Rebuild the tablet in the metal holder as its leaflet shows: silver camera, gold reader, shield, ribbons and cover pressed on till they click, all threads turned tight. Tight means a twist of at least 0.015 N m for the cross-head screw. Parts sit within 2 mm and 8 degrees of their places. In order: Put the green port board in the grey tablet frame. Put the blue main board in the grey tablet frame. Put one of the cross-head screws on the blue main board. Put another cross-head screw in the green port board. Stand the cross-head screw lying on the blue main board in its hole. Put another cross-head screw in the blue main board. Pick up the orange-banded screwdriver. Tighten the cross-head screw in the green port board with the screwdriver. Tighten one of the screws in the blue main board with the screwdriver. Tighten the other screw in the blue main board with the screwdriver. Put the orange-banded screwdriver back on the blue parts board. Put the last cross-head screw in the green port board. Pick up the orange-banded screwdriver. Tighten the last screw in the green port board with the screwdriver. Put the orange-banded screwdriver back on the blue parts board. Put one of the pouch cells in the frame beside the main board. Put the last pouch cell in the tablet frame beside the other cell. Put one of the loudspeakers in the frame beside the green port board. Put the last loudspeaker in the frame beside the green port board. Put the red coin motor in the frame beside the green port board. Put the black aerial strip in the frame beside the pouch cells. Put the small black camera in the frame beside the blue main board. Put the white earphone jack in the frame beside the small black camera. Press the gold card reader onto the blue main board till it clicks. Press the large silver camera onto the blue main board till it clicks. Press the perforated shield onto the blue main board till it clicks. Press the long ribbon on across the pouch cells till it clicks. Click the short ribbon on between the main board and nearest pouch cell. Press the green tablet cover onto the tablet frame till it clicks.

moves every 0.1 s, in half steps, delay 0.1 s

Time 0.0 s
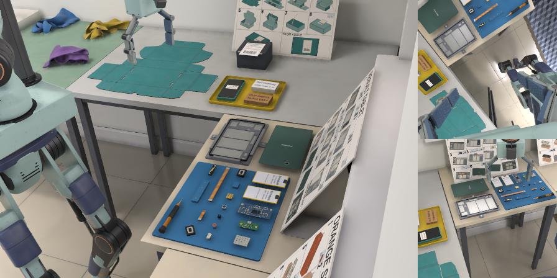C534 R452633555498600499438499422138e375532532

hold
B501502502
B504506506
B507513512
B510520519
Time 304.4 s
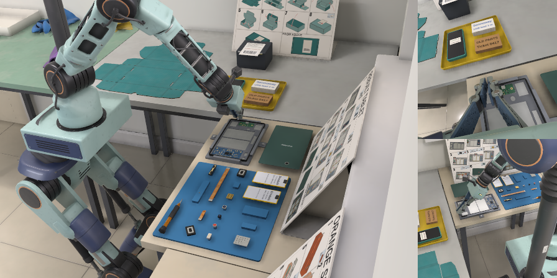C534 R510703580525575561593500463005e445582512

hold
R500500500
hold
hold
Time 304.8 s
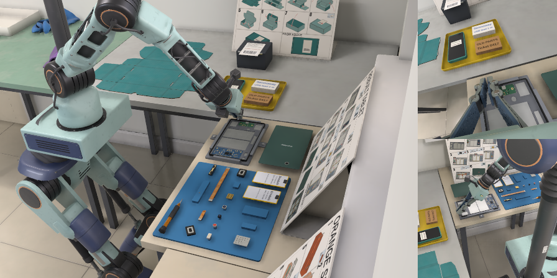C534 R510704580526573563593500462005e445583510

R501500498
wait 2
R502502501
hold
R500500500
hold
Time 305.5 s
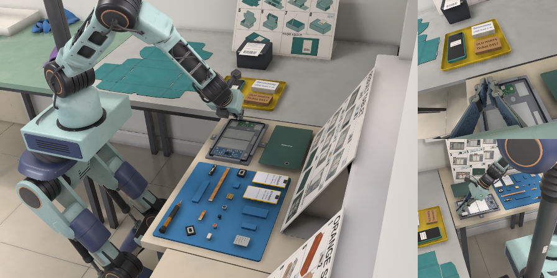C534 R511704580526573563593500462005e445584510

hold
hold
R500502500
R500504500499500502500
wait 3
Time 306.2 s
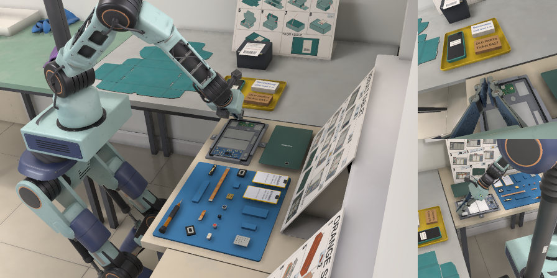C534 R511704580525574563593500462005e445584511

hold
R500502500497500501500
hold
R500500500
hold
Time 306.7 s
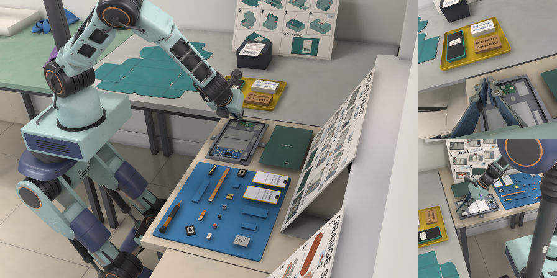C534 R511704580525574562593500462005e446583512

hold
hold
R500502500
hold
hold
hold
R500504500
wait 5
R500506500
hold
hold
hold
R500506500495500502500
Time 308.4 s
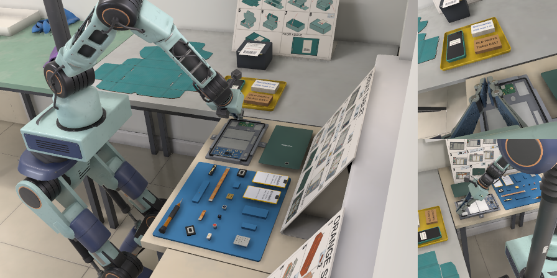C534 R511704580525574562593500462005e446583511

R500506500491500505500
R500506500488500506500
R500506500488500506500
R500506500
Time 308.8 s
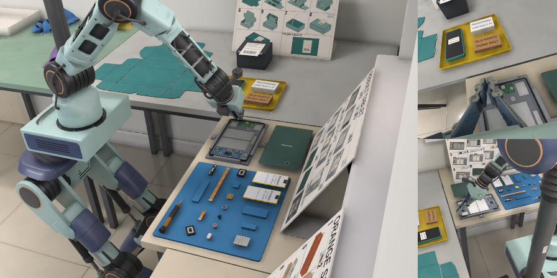C534 R511704580523579557593500462005e446579520

hold
hold
R499504497
R497502496
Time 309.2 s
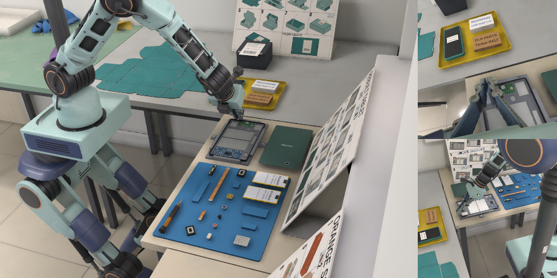C534 R511704580523580556593500462005e446579520

hold
hold
hold
R499502497513498495500
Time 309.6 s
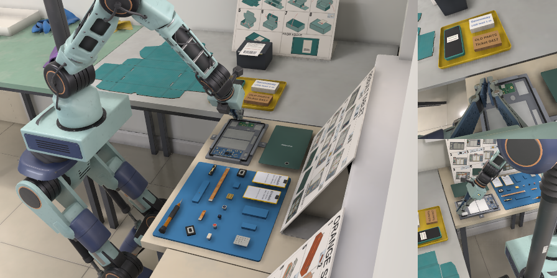C534 R511704580523580556593500462005e446579520

R497498496528498489500
R497498496533500487500
R497496496531500486500
R499496497520500492500
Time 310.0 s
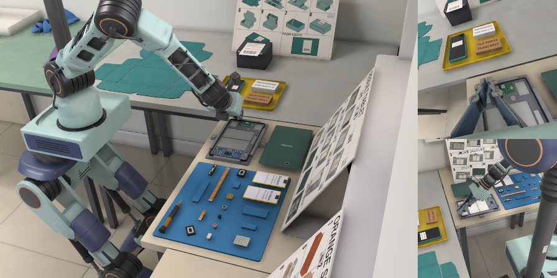C534 R510704579528566570593500463005e443593497

hold
R501500503501500498500
hold
hold
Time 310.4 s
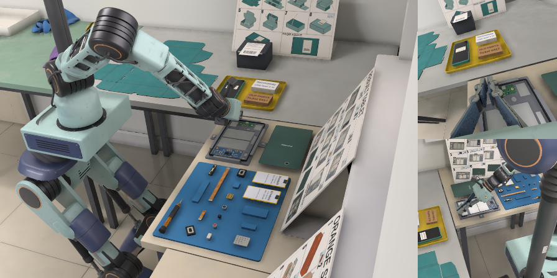C534 R510704579530561573593499463005e442595494

hold
hold
R500502500499500497500
hold
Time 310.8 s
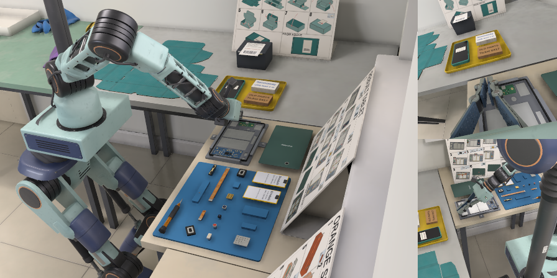C534 R510704579530561573593498463005e442596494

hold
hold
R500502500
R500504500
hold
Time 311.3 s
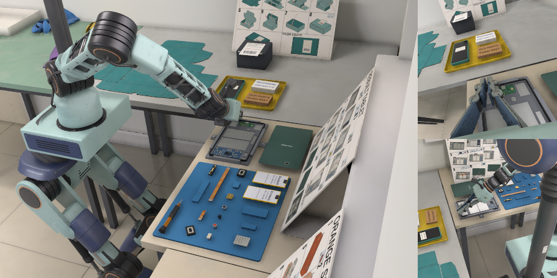C534 R510704579530561573593498463005e442596493

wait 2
R501500498
R503500499501502503500
hold
R500500500
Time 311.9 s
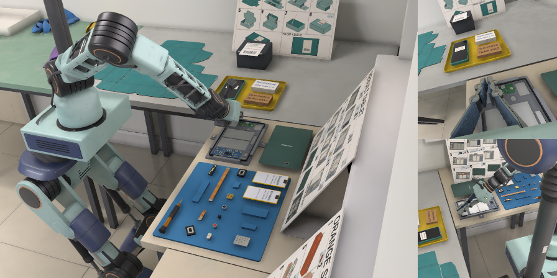C534 R510705579530561573593499462005e442596493

hold
hold
hold
R500500500501498503500
Re508490515
